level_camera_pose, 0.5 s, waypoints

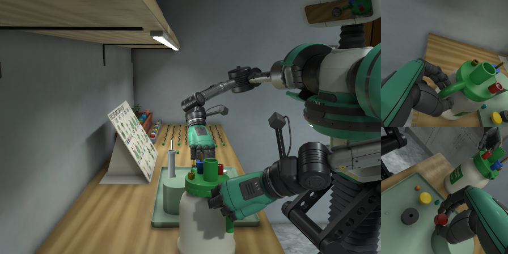R 51 345 1032, 0 100 0, 25 0 -97, 19, tips 15 29 124, 24 63 126, 6 63 125, -10 41 57, -22 41 52. L 84 295 691, -9 58 81, 96 -16 23, 21, tips 15 -29 124, 24 -64 126, 6 -65 125, -10 -41 66, -22 -39 60. Base. Camera 474, 0 20 98, 100 -1 0
R513586508500600500525500403019t500500500i500500500m500500500r500500500l500500500 L521574423491558581596484523021t500500500i500500500m500500500r500500500l500500500 B500500500

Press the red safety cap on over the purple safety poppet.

R514569482501600499557499418004t501514496i499492497m500493497r500501499 L521574423491558581596484523020t500499500
